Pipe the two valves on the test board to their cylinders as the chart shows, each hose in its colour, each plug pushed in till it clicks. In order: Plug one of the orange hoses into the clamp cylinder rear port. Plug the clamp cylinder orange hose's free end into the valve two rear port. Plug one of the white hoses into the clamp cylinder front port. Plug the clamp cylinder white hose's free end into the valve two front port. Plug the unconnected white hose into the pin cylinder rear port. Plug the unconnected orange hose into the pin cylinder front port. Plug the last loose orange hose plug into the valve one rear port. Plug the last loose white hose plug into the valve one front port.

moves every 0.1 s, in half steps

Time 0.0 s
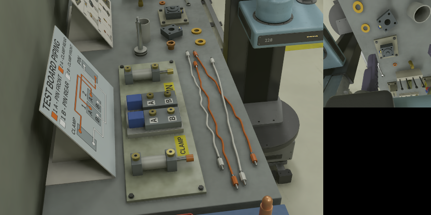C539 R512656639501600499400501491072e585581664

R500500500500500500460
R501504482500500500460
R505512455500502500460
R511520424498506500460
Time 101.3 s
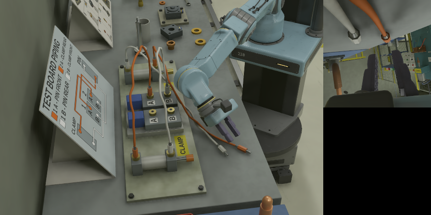C539 R543717479556564448568500573021e557680576

hold
hold
R511506494500500500503
R522512487
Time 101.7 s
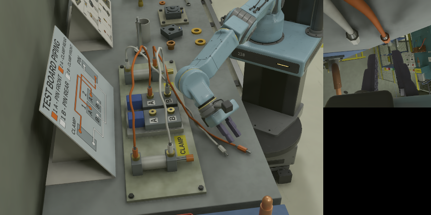C539 R545718478556564448568500573023e557680575

R528524484500504500500
R526530486500506500500
R519526491
R505522495
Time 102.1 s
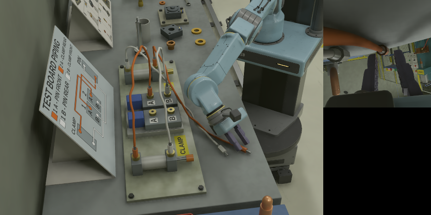C539 R549724476554564446570500571024e561680574

R500516500
R500508500
hold
hold
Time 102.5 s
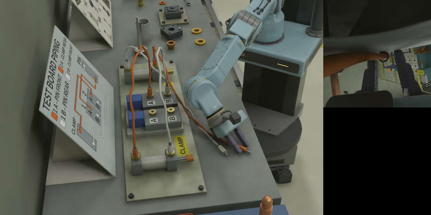C539 R549725476554564446570500571024e561681573

hold
R500500500500500500475
hold
hold
hold
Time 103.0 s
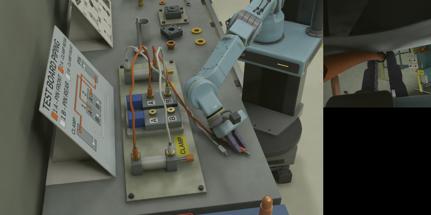C539 R549725476554564446570500571013e561681573

hold
hold
R500492500
R498478502
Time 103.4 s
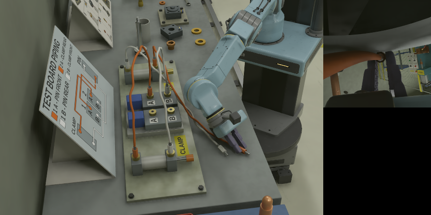C539 R549725476554564446570500571012e561681573

R491464507502498502500
R482456513507494507500
R475452522510490511500
R471452547517480520500
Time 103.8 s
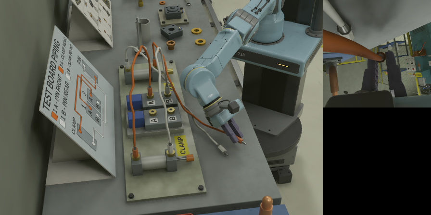C539 R546716479554569451567500574012e558681575

R464454574525472531500
R456458587528468536500
R450462586526466539500
R435472582524466541500
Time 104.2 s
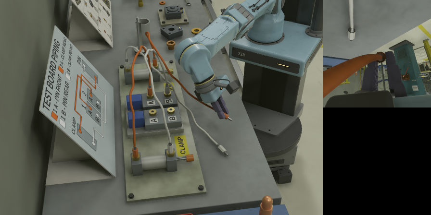C539 R536707495541588477548501588012e554676578

R432476575520466541500
R426476563519466544500
R423478552517466544500
R417484539513466545500e497486505
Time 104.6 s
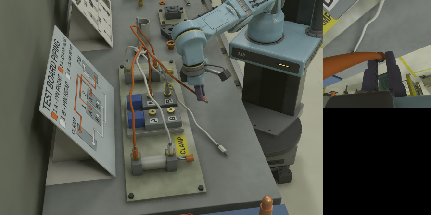C539 R520702509514599496525501597012e553671580

R421482524509464547500e514474500
R424482507505466548500
R424486493503466548500
R426486479499464549500
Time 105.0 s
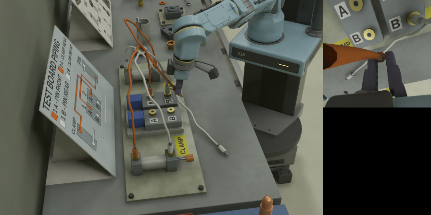C539 R504698512480598499499500600012e555668580

R433488468497466545500
R450492473495474537500
R470500486496482525500
R489500494495486519500
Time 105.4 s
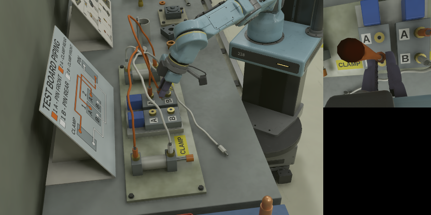C539 R493697507456589491480500598012e561664579

R488506498494486517500
R488506498496486517500
R488508498495486519500
R479520495493484521500
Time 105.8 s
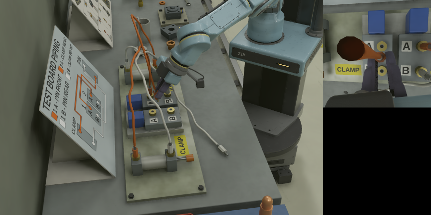C539 R490698507446582483470500595012e569656578

R481526495493484519500
R485528496496492511500
R493522497
hold
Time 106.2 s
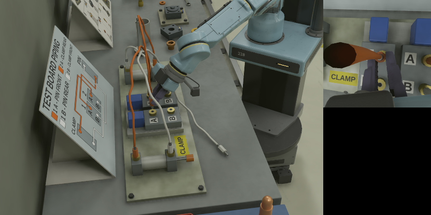C539 R487704506440576476463500593012e572656578

hold
hold
hold
R500506500
R498510500
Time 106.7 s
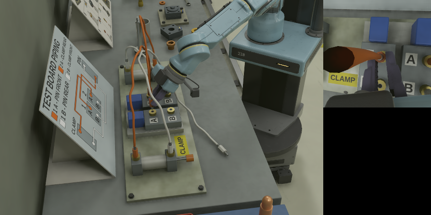C539 R486704506440576476463500593012e572656578

R498514500
R500516500
R500520500
R500522500
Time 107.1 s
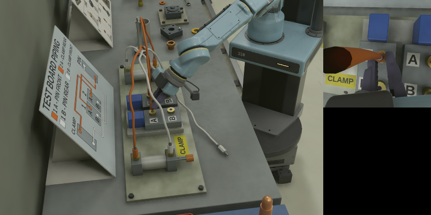C539 R487707506440576476463500593012e572657577

R498528500
R498530500
R498532500
R498532500502500498500
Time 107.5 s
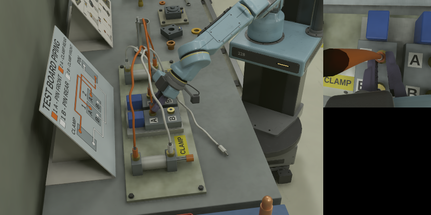C539 R487710506439575476463500593012e573658577

hold
hold
R496518501
R498508500
R498502500
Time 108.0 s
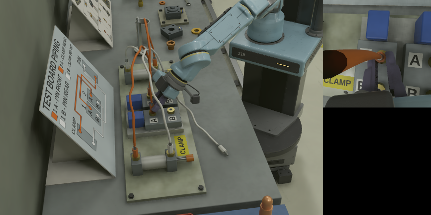C539 R487710506439576476463500593012e573658577

R498498500
R498496500
hold
hold
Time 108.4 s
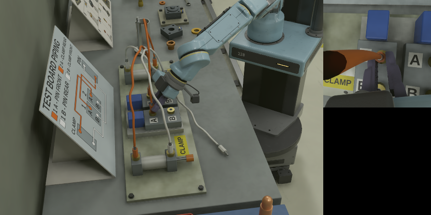C539 R487710506440576476463500593012e572658577

R500500500
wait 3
R500500500500500500514
R500500500500500500509
hold
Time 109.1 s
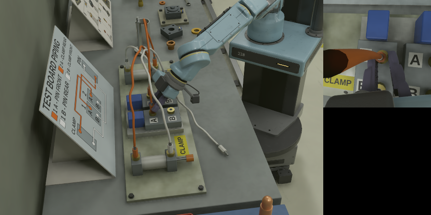C539 R487710506440576477464500593021e572658577

hold
R502496502
R510490501
R526480500
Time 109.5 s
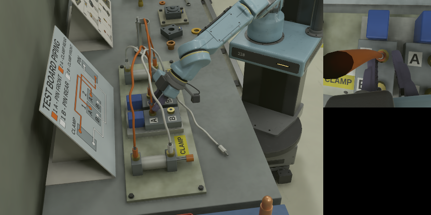C539 R487709506440576476464500593021e573657577

R551472505
R566472508503508492500
R570478506507522479500e515484504
R565488501509534468500e482506501
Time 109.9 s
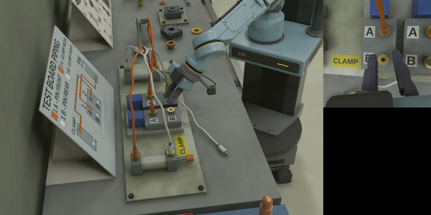C539 R500703507444581482470500595021e580651578

R561492499507538465500e465522497
R560492497507538463500e459536496
R562492493505536463500e457546494
R563494491501534465500e454548493
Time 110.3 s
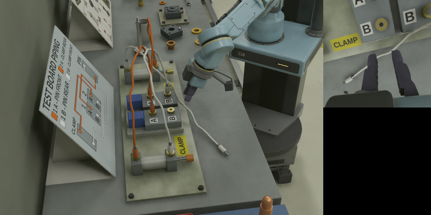C539 R514701506465594499497500600021e573657577

R563496491499534464500e453558495
R568496492494538460500e454556491
R567498490492540459500e463550497
R563500489488542457500e471530498
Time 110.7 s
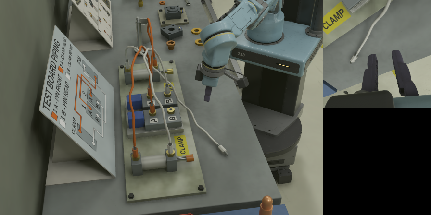C539 R529699504492600501525501597021e564668576

R548504483486540460500e479512505
R535504477482540460500e477506505
R519504467480540460500e477508509
R506508459476542463500e475510508
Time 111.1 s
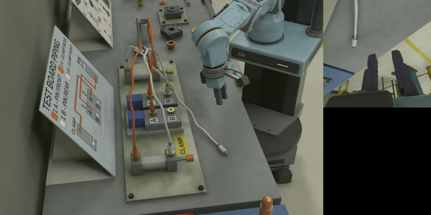C539 R537700498520597487553500585021e560670577

R493510451473542466500e473512508
R482514444471542466500e473518510
R476514447472538472500e481500511
R481516464477528481500
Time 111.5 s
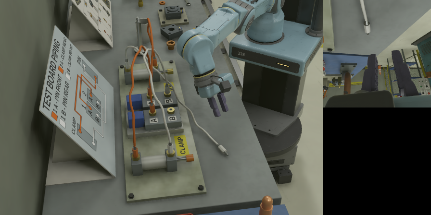C539 R534702487534586461576500565021e555672578

R487516480482520488500
R492516487484516490500
R490518487484516490500
R490524487484518490500
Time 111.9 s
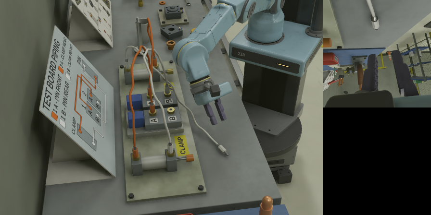C539 R532706484534577446584500554021e556663581

R490540485487516492500
R490552487489512494500
R491544493493508497500
R496528499
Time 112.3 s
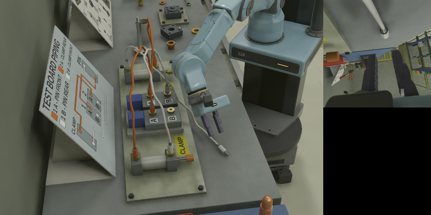C539 R530715481532571437589500546021e554663582

hold
hold
hold
R500500500
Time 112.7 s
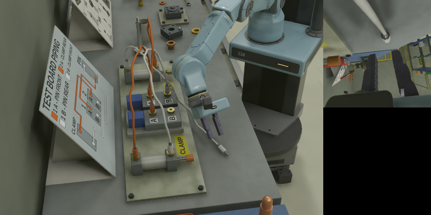C539 R530717481532571437589500545021e554663582

hold
R507506493500498500500
R518512483
R523524476500496500500
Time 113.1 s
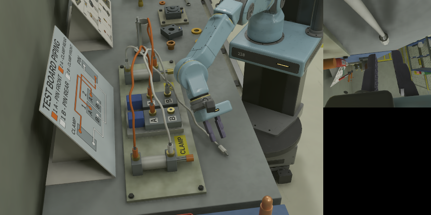C539 R533718479533571437588500547021e555666581

R521532479500494500500
R512532486
R507524493500498500500
R504516497
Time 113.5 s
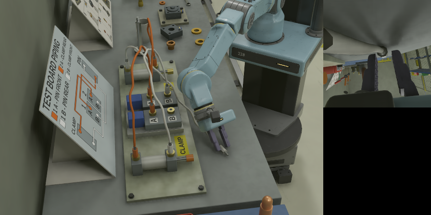C539 R535725476534571439587500549021e555673578

R502512500
R500504500
hold
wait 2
R500500500500500500478
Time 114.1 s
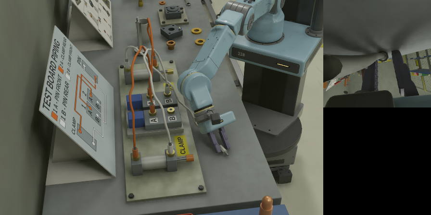C539 R535726476534571438587500549021e555674578

hold
hold
hold
hold
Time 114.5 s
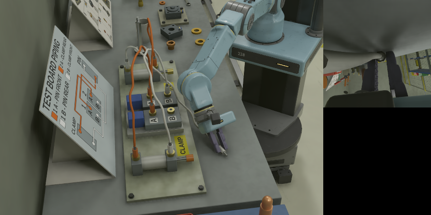C539 R535726476535571438587500549013e555674578

hold
R500494500
R498482502
R497464507502496502500
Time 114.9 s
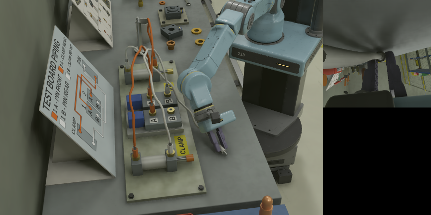C539 R535724476535571438587500549012e555673578

R492444515509492507500
R490438528518484512500
R491444546527476518500
R490460558531474522500
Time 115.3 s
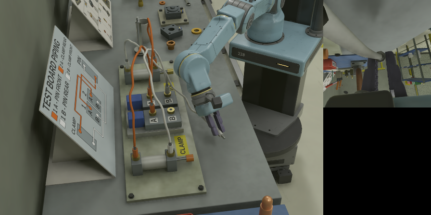C539 R533712482534580452581501559012e555673578

R488462569534470527500
R485466575535466531500
R479474574533466534500
R474474569532466536500
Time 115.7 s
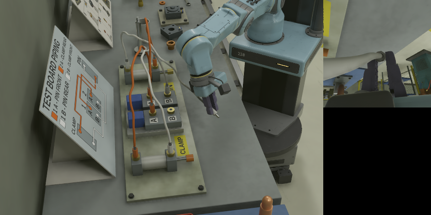C539 R529705497523595479564501576012e556672578

R464476560530466538500e510490499
R460480546526466539500e509494495
R455482535524466541500e512500496
R453480525523466543500e519492495
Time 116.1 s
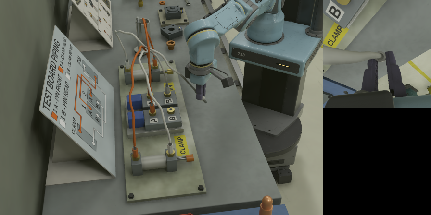C539 R521700508496600501543501590012e558669578

R451486509519466544500e517500491
R449486497515466544500e527490492
R452492491512468543500e547468493
R460492488508470539500e556454496
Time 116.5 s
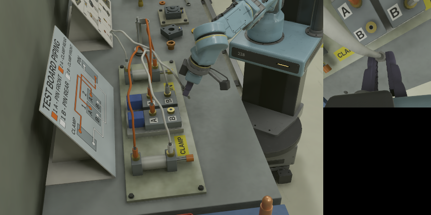C539 R510697508464593507519500598012e564666576

R466498491506472538500e561450499
R473504496503476534500e561448503
R482506499500476530500e561450505
R482512501500476530500
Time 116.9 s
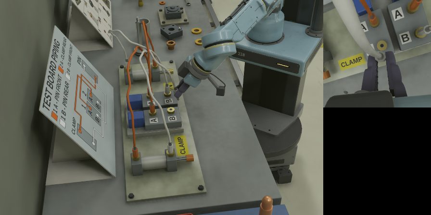C539 R504698507441581500500500600012e577656577

R480520501498480529500
R482528501497484523500
R486528500
R492522499
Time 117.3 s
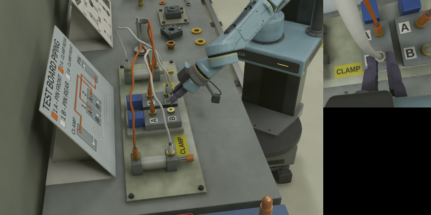C539 R500703507430571492489500599012e583653576

R496512499
R500504500500498500500
hold
hold
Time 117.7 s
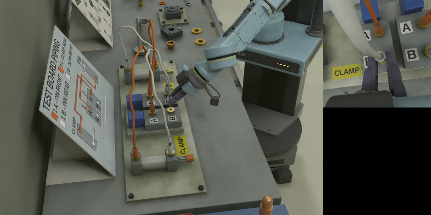C539 R500704507430571492488500599012e583653576

R498504500
R498510502
R498516502
R500516500
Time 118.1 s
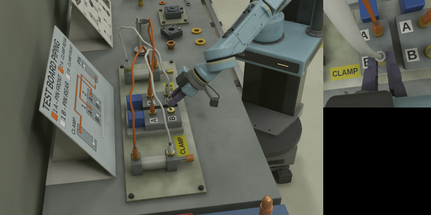C539 R499706508430571492488500599012e583654576

R500520500
R500524500
R498532500
R496530501
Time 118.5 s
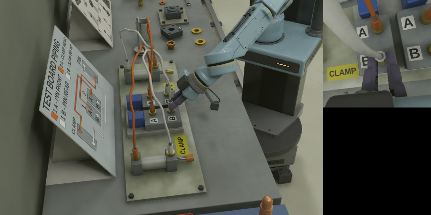C539 R500709508429570491488500599012e584655575

R496532501
R496530501
hold
hold
R496516501
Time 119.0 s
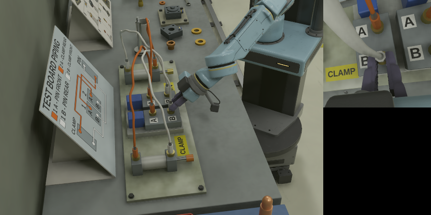C539 R500710508428569491488500599012e584656575

R496508501
R496502501
R496496501
hold
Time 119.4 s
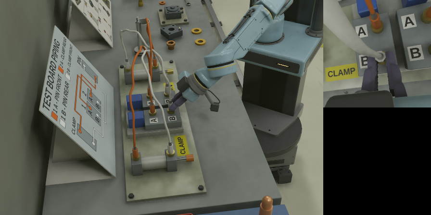C539 R500710507430571492488500599012e584656575

hold
R500500500
hold
hold
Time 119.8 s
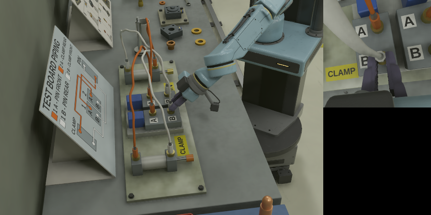C539 R500710507430571492489500599012e584656575

hold
R500500500500500500514
R500500500500500500509
hold
hold
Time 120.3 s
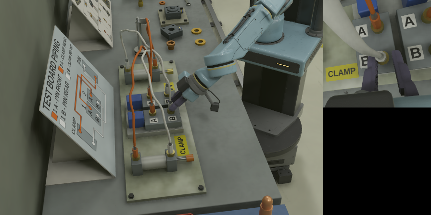C539 R500710507430571492488500599021e584656575

R502498500
R508492497
R519484495
R537476492
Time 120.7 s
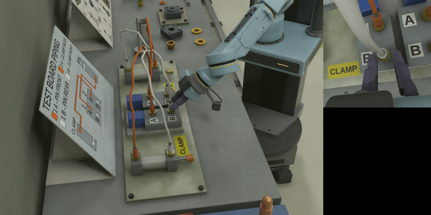C539 R502708507430571492488500599021e585655575

R556470494
R573466489
R581460488
R579458486
